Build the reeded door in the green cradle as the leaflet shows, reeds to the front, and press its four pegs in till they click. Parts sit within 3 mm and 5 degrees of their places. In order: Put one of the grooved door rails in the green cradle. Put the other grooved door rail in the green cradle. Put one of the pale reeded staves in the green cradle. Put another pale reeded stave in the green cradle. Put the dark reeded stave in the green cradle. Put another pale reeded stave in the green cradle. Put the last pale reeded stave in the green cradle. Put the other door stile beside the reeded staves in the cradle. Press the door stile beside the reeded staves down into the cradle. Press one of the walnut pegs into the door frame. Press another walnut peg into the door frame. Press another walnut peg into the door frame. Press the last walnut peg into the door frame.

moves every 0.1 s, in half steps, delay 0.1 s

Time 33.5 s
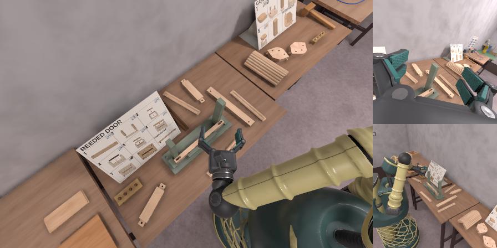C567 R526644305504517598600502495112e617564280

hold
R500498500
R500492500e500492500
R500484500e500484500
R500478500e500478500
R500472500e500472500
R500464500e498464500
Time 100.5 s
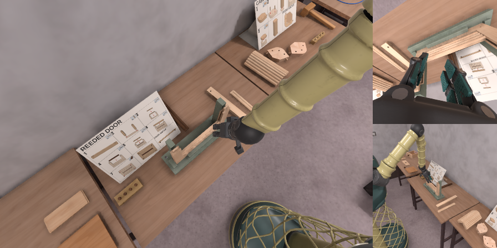C567 R534672316484593533402482504042e592508306

R515476508483570505500
R515476506483570505500
R515476508483570503500
R517478507483572503500
R515478506486572502500
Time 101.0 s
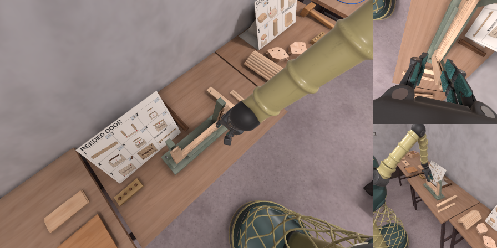C567 R538665318498597524428482567042e603507313

R513476506486570500500
R513474506486570498500e535502522
R515474508486570496500e530502517
R515476508485570494500e528502517
R515476508485568492500
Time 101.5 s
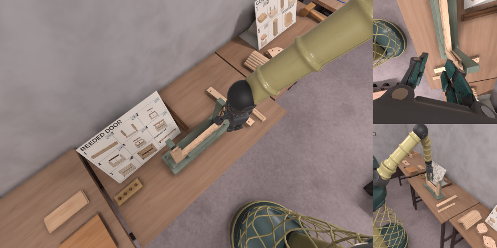C567 R542659321509599508487493599042e613507319

R515476506486568488500
R515474506486566484500
R513474506487566482500e519514521
R513476506489562480500e535534544
R513478508489556478500e547550560
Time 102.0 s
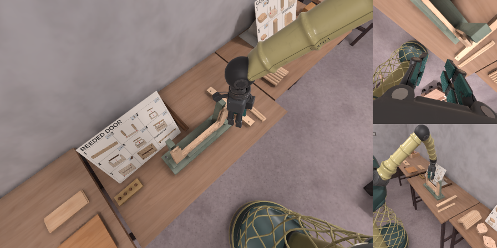C567 R546652323518597486550504587042e619509324

R511484508491542482500e540548553
R506490503494526489500e520528527
R500494498497512493500e505510509
hold
hold
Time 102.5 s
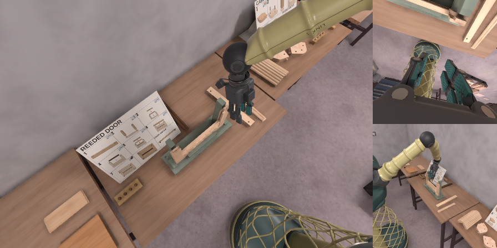C567 R548648324524593471576500565042e627517334

hold
hold
hold
B502500500
B510500500
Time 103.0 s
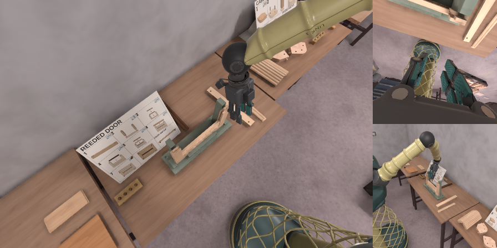C567 R548648324524593472576500565042e627517334

B520500500
B530500500
B540500500
B548500500
R498500500 B554500500
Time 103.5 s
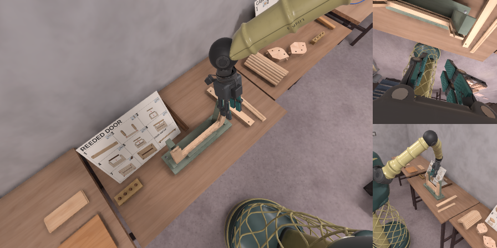C567 R534648331524593472576500565042e611517342

B559500500
B562500499
B563500499
B561500500
B558500500
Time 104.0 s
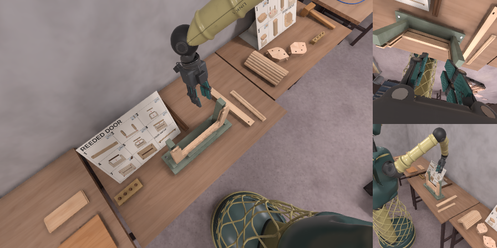C567 R508648344524593472576500565042e587517353

B553500500
B546500500
B537500500
B528500500
B517500500
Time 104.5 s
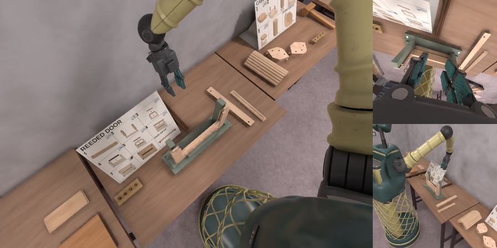C567 R482648357524593471576500565042e561518366

B507500500
hold
hold
hold
hold
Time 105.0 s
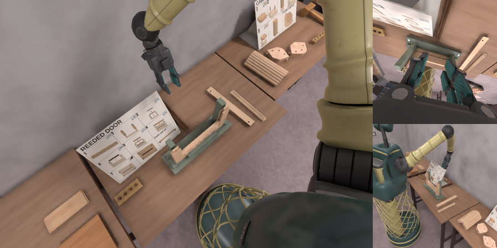C567 R480648358524593472576500565042e559517367

hold
hold
hold
hold
hold
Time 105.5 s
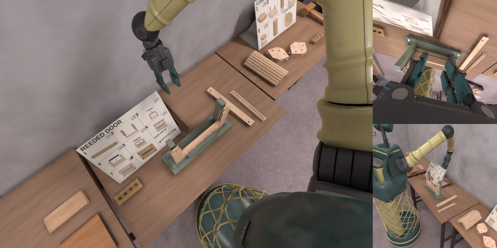C567 R480648358524593472576500565042e559517367

hold
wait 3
R498498498
hold
hold
hold
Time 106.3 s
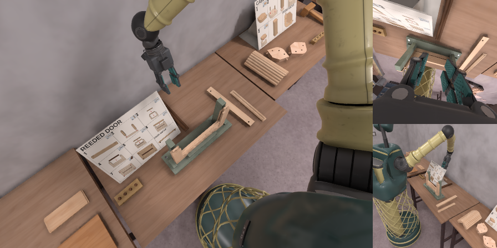C567 R480648358524593472576500565042e559517367

R501508504500500500508
R504518513
R510538526503500505500
R516558539506502511500
R519572546513504520500
R519580548518504527500
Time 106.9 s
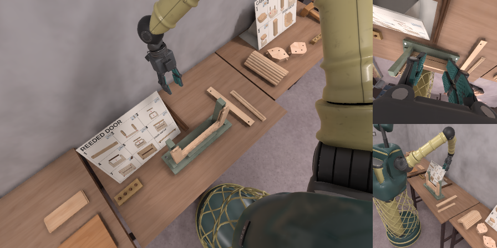C567 R482658365519595474577502564050e562523372

R515586543520504529500e520516515
R510590540520504529500e502518512
R505592535517502523500e482528513
R497594532512502516500e463538514
R488596524e450554518
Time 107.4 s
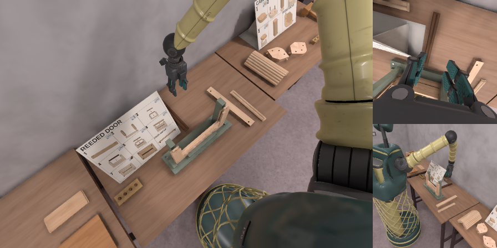C567 R485679375497599488577510563050e562528375

R481594517502500502500e444566519
R472592508497500493500e438576519
R464588500492498487500e434588518
R459578493489498482500e435590514
R457566489487498480500e436586506
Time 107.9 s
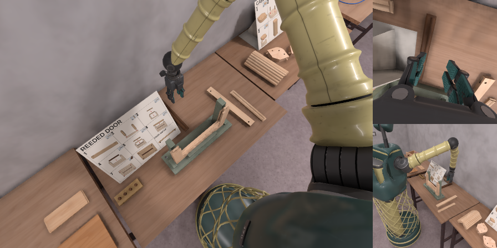C567 R479705379499599487577509563050e547548381

R460554484487496480500e438576498
R464544482487496482500e440568493
R468532483488498484500e445558489
R474526486490498484500e457548489
R479518491494498489500
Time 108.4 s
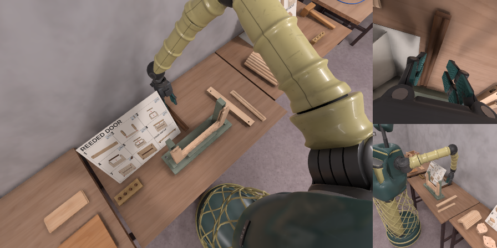C567 R468720375520594474576502564050e528571379

R489512494
R495504495498500498500
hold
hold
hold
